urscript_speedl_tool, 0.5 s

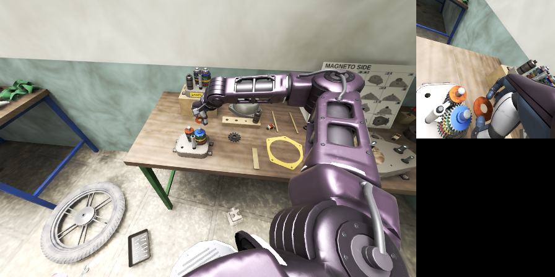R -36 405 457, 0 100 0, -56 0 83, 21, tips 14 16 91, 14 61 92, 6 37 54, -8 35 48, -18 35 44. Base. Head -29 49. Camera 559, 0 75 66, 100 0 0

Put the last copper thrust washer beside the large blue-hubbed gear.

speedl(in_tool([0.000, 0.007, 0.004, 0.00, 0.00, 0.00]), a=5)
rq_move(237)
set_thumb([0.000, 0.000, 0.000])
set_index([0.000, 0.000, 0.000])
set_middle([0.000, 0.000, 0.000])
set_ring([0.000, 0.000, 0.000])
set_little([0.000, 0.000, 0.000])
set_base([-0.021, -0.002, -0.020])
set_head([0.00, 0.00])
